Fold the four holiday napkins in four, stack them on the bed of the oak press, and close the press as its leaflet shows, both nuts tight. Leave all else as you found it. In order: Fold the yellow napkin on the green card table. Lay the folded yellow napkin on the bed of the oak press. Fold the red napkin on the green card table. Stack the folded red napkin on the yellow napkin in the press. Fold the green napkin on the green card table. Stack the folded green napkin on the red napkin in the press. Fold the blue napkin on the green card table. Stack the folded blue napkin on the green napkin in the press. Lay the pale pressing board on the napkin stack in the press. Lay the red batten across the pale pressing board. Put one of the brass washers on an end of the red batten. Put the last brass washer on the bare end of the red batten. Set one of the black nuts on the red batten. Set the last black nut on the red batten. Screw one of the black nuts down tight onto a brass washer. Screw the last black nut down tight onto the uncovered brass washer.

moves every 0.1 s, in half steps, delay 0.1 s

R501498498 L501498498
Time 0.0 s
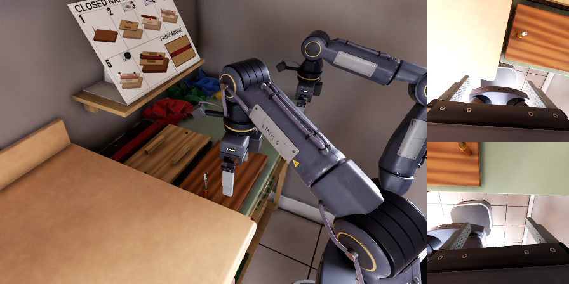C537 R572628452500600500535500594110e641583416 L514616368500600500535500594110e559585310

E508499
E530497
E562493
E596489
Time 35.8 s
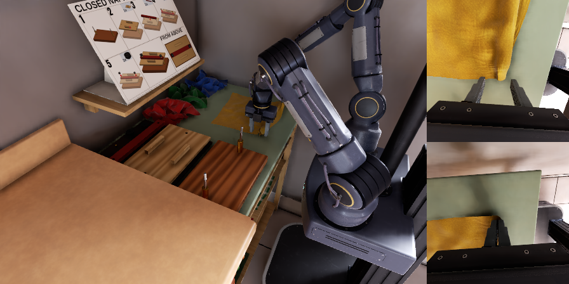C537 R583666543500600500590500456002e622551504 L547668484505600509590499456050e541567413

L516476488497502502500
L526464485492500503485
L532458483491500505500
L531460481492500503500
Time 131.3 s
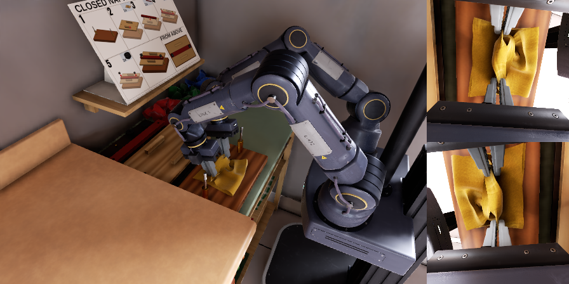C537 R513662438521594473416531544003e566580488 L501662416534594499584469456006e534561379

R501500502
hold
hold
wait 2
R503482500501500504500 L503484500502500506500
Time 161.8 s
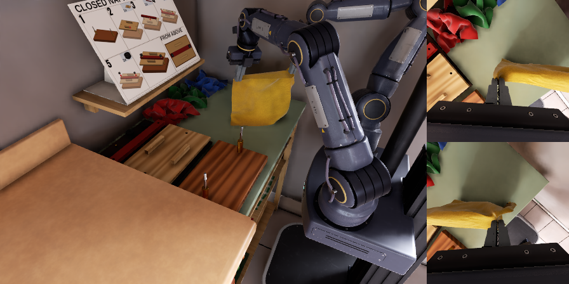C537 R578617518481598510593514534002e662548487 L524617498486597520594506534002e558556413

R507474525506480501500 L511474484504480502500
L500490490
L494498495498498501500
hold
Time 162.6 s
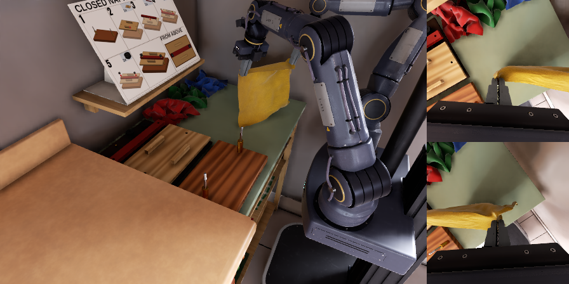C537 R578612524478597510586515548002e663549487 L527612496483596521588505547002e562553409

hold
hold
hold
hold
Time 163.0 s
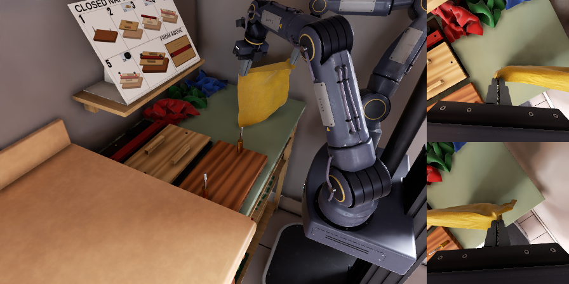C537 R578612524478597510586515548002e663549487 L527612496483596521588505547002e562553409

hold
hold
hold
hold
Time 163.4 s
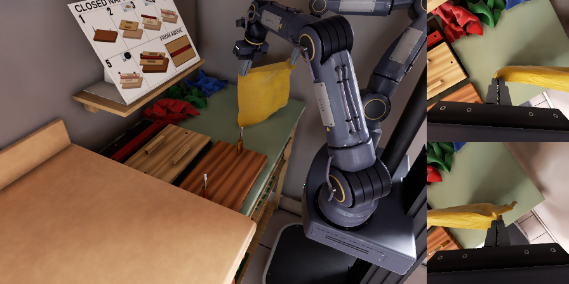C537 R578612524478597510586515548002e663549487 L527612496483596521588505547002e562553409

hold
hold
hold
hold
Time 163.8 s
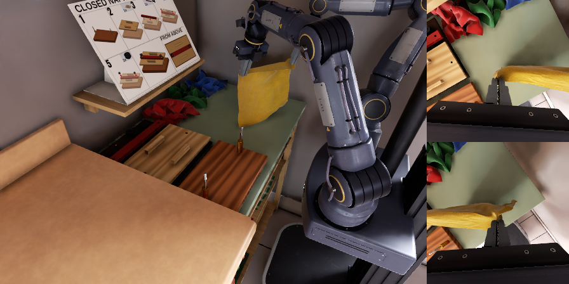C537 R578612524478597510586515548002e663549487 L527612496483596521588505547002e562553409

hold
hold
hold
hold
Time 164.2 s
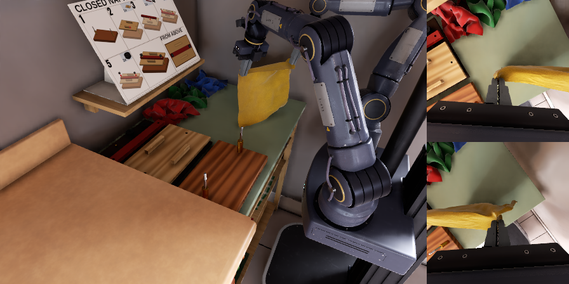C537 R578612524478597510586515548002e663549487 L527612496483596521588505547002e562553409

hold
R515486503502490496500 L518486484499488498500
R526472510505480494500 L543472474498476497500
R533464513505476494500 L558462470498472497500
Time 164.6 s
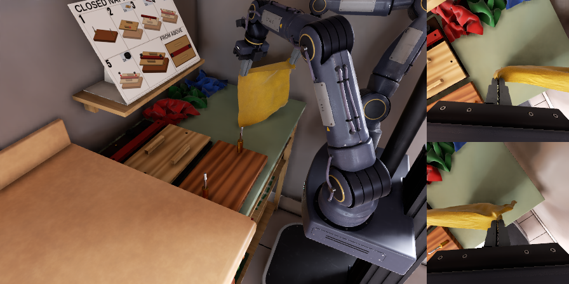C537 R579611524478597510585514551002e664549487 L529611495483596520587504550002e563552409

R530464512505474494500 L560464469498472497500
R527464512507474492500 L560464469499472496500
R527464512507474492500 L560464469499472496500
R530464512504474492500 L562462469498472494500
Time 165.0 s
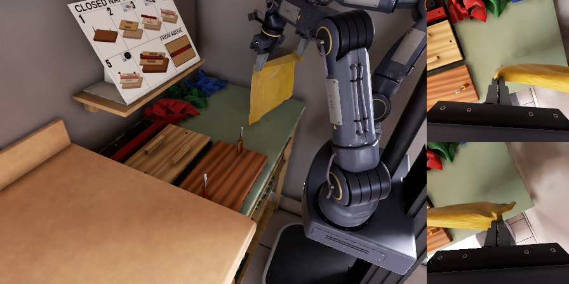C537 R585603527480598509575509566002e667550487 L541604490483597517575502566002e570548404

R531466511504474492500 L561466471498472494500
R535480503504478492500 L562480469498476494500
R539496492502484493500 L563496467495480494500
R543504487501486492500 L564504465494484495500
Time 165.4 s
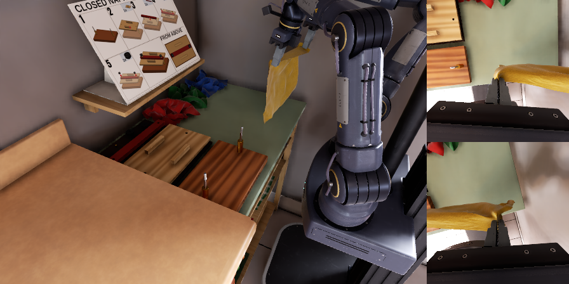C537 R591597530483598508562504579002e669551487 L555598485484598513562499579002e576545400

R543504487501486492500 L565506467494484495500
R543504487501484492500 L565506467494484495500
R543504487500484490500 L564506465495484494500
R540504487500486490500 L564506468495484494500
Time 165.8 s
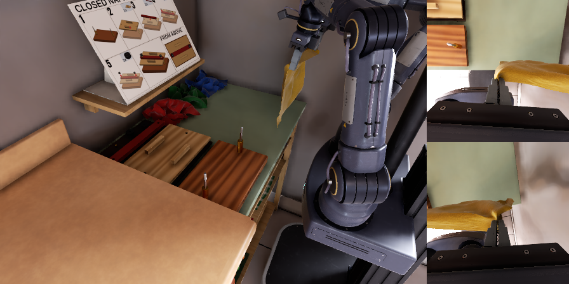C537 R600598527487599506553502585002e674553485 L569599479487599508552500585002e580543396

R539510488501488492500 L560508469495486494500
R527530492499492493500 L537528479494490495500
R510548497499496493500 L513550487495496496500
R502560499499500493500 L498562494496500495500
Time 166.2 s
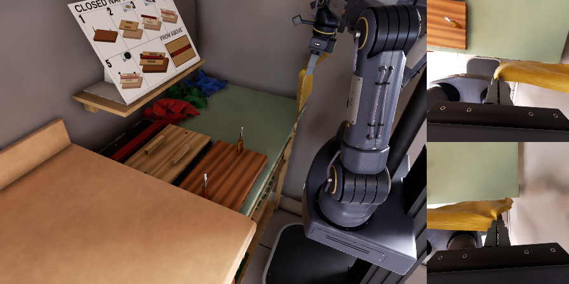C537 R607601525491600504545500589002e679555484 L580602474491599505544500590002e583542393

R500562500499500493500 L496562495496500495500
R503562500501500494500 L498562494496500495500
R503562500501500494500 L498564494496500495500e502504516
R503562500499502496500 L498562494496500495500
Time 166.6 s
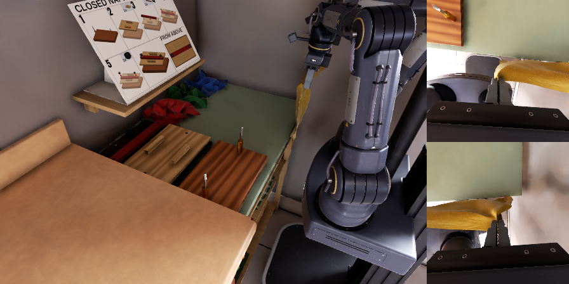C537 R607614525496600502544500590002e677554484 L581614474495600503544500590002e582543395

R501562502501502494500 L496562495495500496500
R500560500499500493500 L496562495495498496500
R502558499 L497560492496498495500
R503538500500500497500 L497540492
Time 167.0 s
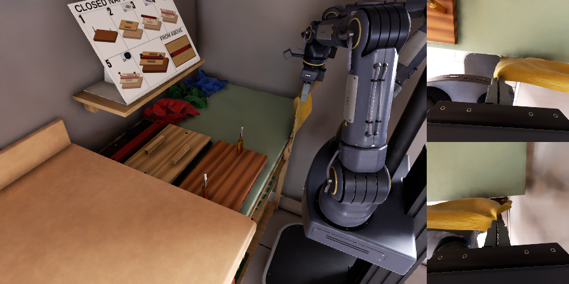C537 R607627525499600500545500589002e673552484 L581627474498600501544500590002e582544399

R503514500
hold
hold
hold
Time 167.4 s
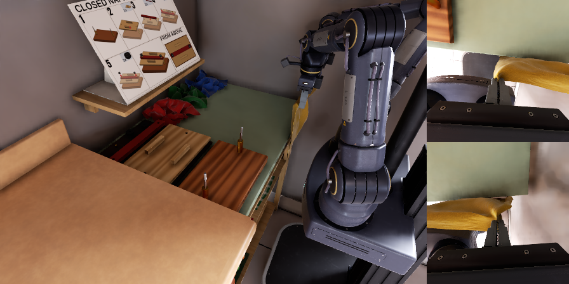C537 R607632525500600499545501590002e671551485 L580632474500600501543499590002e581545400

hold
hold
hold
hold
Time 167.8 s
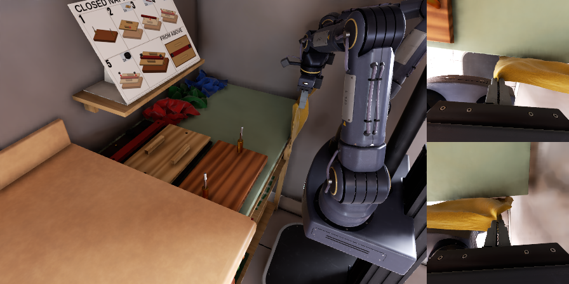C537 R607632525500600499545501590002e671551485 L580632474500600501543499590002e581545400

hold
hold
hold
hold
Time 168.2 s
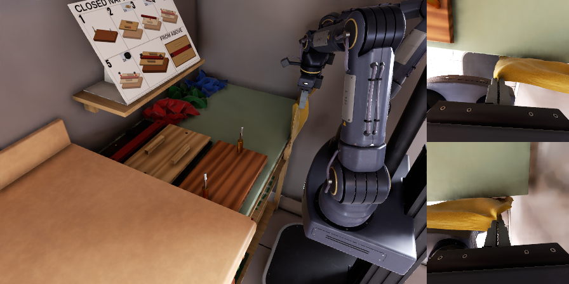C537 R607632525500600499545501590002e671551485 L580632474500600501543499590002e581545400

hold
hold
R489516509 L486518501
R477534516503500498500 L474534505497502502500
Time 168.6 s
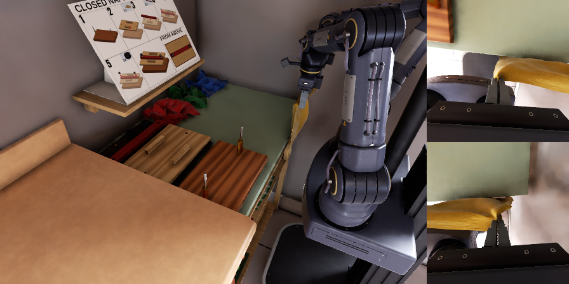C537 R607632525500600499545501590002e671551485 L580632474500600501543499590002e581545400

R469542519 L466544509
R471542518 L468542507
R471542518 L468542507
R471540518 L468542507
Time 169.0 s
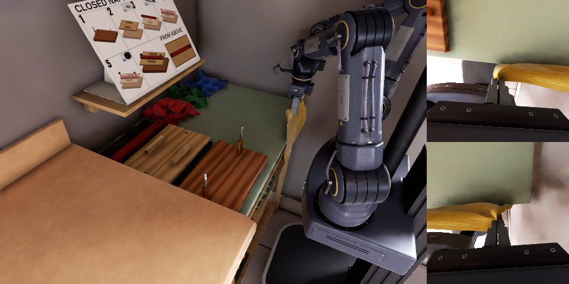C537 R601641528501600499544500590002e659547488 L575641477500600500544500590002e579547406

R471542518 L468544507
R469542519504500499500 L465542507
R460536523506500501500 L456538511
R451532528504500502500 L443534518498500504500
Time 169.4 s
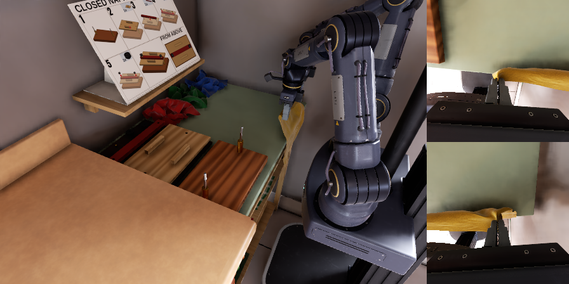C537 R594650532501600500544500590002e644545491 L568649480500600500544500590002e576550412

R445530530504500502500 L439532522
R443530531505500504500 L436530522498500504500
R443528531 L436530522501500504500
R446528532504500502500 L436530522501500504500
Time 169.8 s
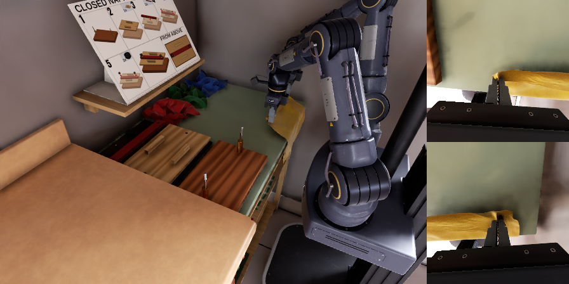C537 R582656538498600501544500590002e628546495 L556656486498600500545501590002e571555419

R445530533504500502500 L436532522499500506500
R443528531505502504500 L436530522499500506500
R443522531505502504500 L436522522501500504500
R442514533505500504500e445526514 L436514522501500504500
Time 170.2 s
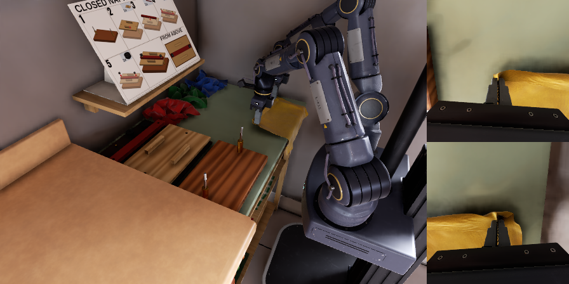C537 R569662544496600502544500590002e614550500 L544662492495600502545500589002e566562426

R440510534505500504500e447528513 L433512521502498506500
R440510534505500504500e451528515 L432512523504498505500
R443510534504500505500e455530517 L433510524504500505500
R443510534504502505500e455532517 L433510524
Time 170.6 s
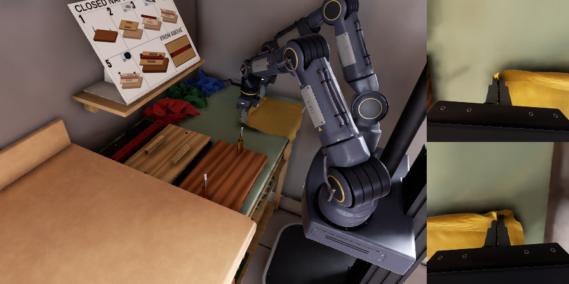C537 R556664550493600504544500590002e604556503 L531664498493600505545498590002e560568430

R443510534505502504500 L432512523501500504500
R442510533505500504500 L433512521504500505500
R442510533505500504500 L433510521504500505500
R440510534505502504500 L432510523502498506500
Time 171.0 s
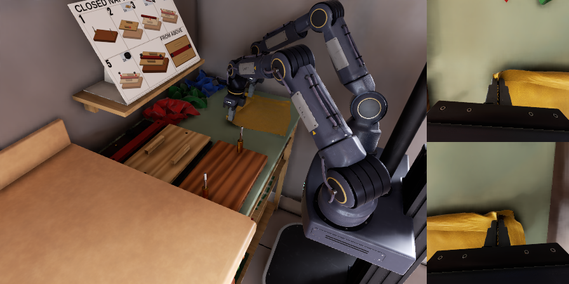C537 R543666557490599505544500590002e595562507 L518666505491599508545497589002e554576434

R440510534505502504500 L432512523502498506500
R445510533505500504500 L436510522
R467506523 L457506510501500504500
L482504499500500503500
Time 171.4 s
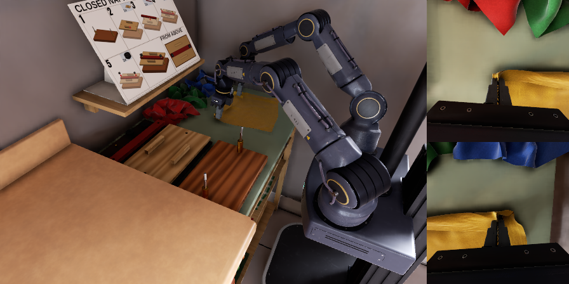C537 R531668563487599507544500590002e587571510 L505668511489599510545496589002e548587438

L494498492
hold
hold
R502500503502502499513 L495500491498500501513
hold
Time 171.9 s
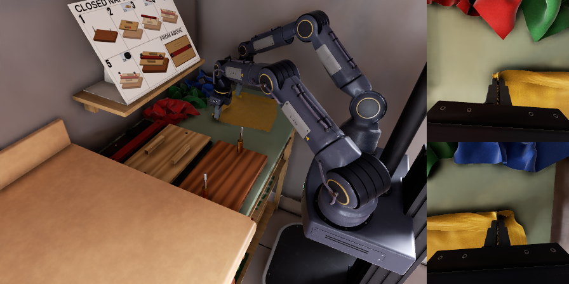C537 R530668563487599507544500590002e587572511 L505668511489599511545496589002e548589438

hold
hold
R502500496 L500500497
hold
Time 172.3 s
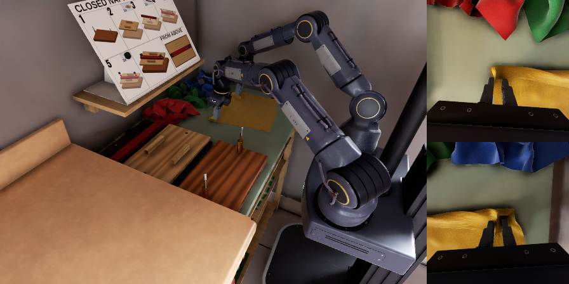C537 R531668564488599507544499590015e587572511 L504668511488599510545496589015e547589438

R500498497501500502515 L500500497500500500515
L500498497
R500498497500500500500
hold
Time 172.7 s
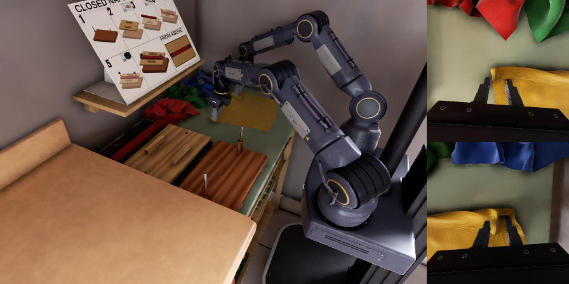C537 R531669564487599508544499590030e587572511 L504669511488599510545497589030e547589438

hold
R502496499 L502496499
R500490497 L502492499
R500476497 L502478499
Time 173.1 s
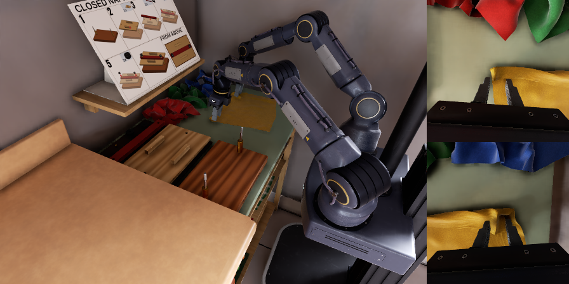C537 R531668564487599507544499590030e587572511 L504668511488599510545496589030e547589438

R500460497 L502462496
R500454497 L502452496
R503454498500502500503 L503456498500502500503
R509470498499514498500 L509470495499514498500
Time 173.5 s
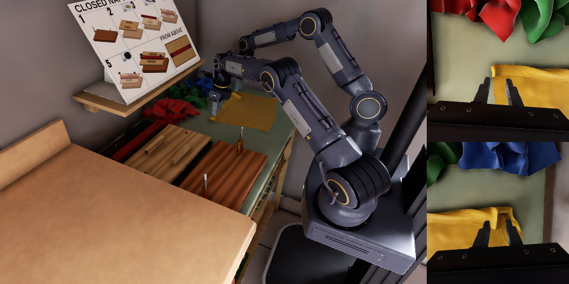C537 R531661564487599507545499590030e588569509 L504661511488599510545496589030e548586437

R514484499499528498504 L518484494497528500504
R518492497497536500500 L521492491496534501500
R520492497497536500506 L524494492496536501500
R520494497496536498500 L523492490496536498500
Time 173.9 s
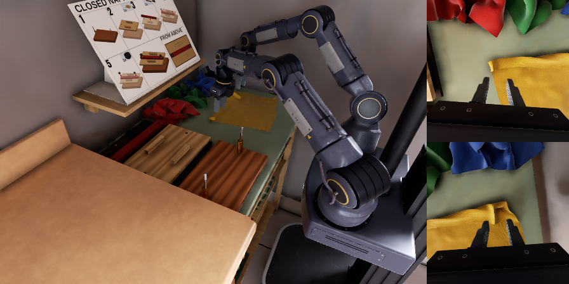C537 R534658564489599508561500579036e589567507 L508658510490599510561499579034e549584436

R519494498496536498500 L523494490496536498504
R519492498497536500500 L521494491496534498500
R519492498497536500503 L522494493496534501500
R519492498496536498500 L521492491496536501500
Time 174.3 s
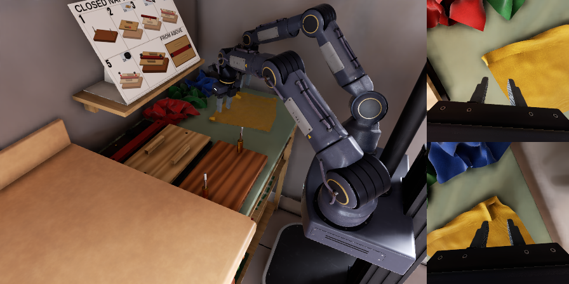C537 R537657564492599508580501560039e589566506 L512656509494599509580500560038e549581434

R519492498496534498500 L523492490496536498503
R519492498497534500500 L521494488496534498500
R519492495497536500504 L521492488496536498500
R520492497496536498500 L523492490496536501500
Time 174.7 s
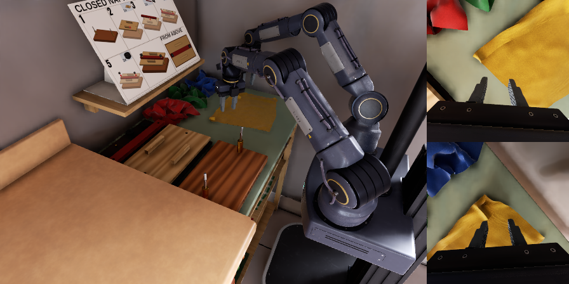C537 R541655564495600507593502537043e589565504 L516655507496600507593501538041e549579432

R519492498496536498500 L521494491496534501504
R519492498497536500500 L522494493496536498500
R518492497497534500503 L521494491496536498500
R519492498496536498500 L520492490496534501500
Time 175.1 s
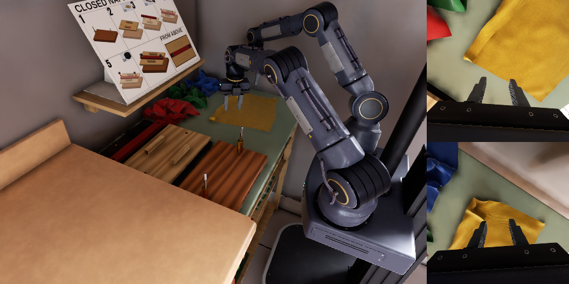C537 R545654564497600505599502512046e589564503 L521654506498600504599501512045e549577431

R519494498496536498500 L521492491496534501503
R520494497497536500500e491502492 L521492491496534498500
R519492495497534500504e493500491 L521494488496536498500
R518492497496534498500 L521494488496536498500
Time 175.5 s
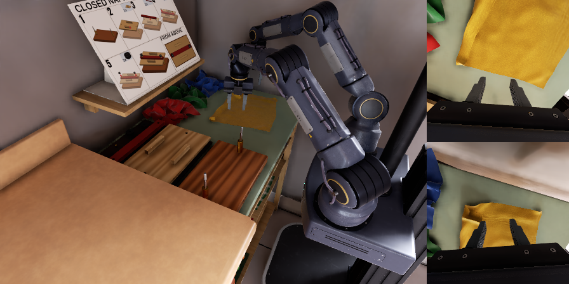C537 R549653564499600503599501485050e589564502 L525653504499600502599501486048e549576430

R516492498497532500500 L518494491496532501500
R512494499499522498500 L514496495497520500500
L505496496500508500503
R500498497
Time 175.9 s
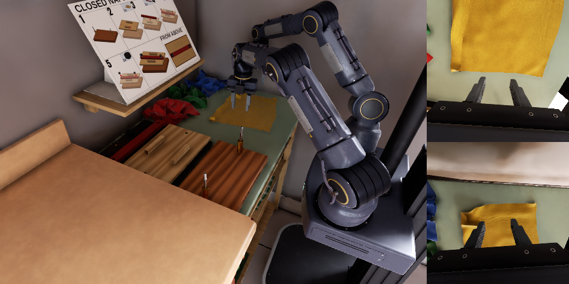C537 R552652564501600501594500467050e588563501 L528652503500600499595500468048e550575430

hold
L502498496500498500500
hold
L502498499
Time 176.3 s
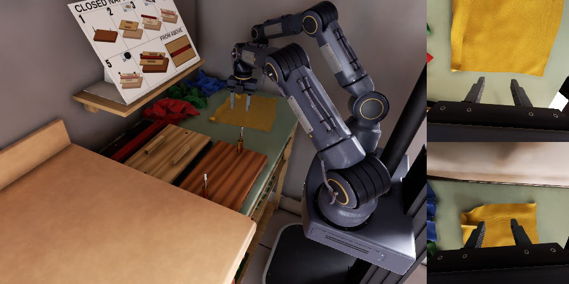C537 R552652564501600501594499467050e588564501 L528652503500600499595500468051e549575430

hold
hold
hold
R494520505 L496520498
R484542512498498501500 L491542502500498500500
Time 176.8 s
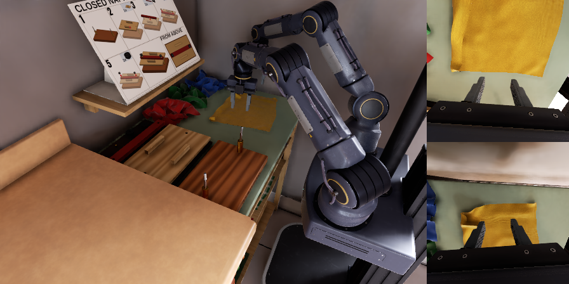C537 R552652564501600501594500467050e588564501 L528652503500600499595500468051e550575430

R478554514498496501500 L488556504500496500500
R478550514500494503500 L491554505502496499500
R480550513 L491552502502496499500
R483548513500496500500 L491548502
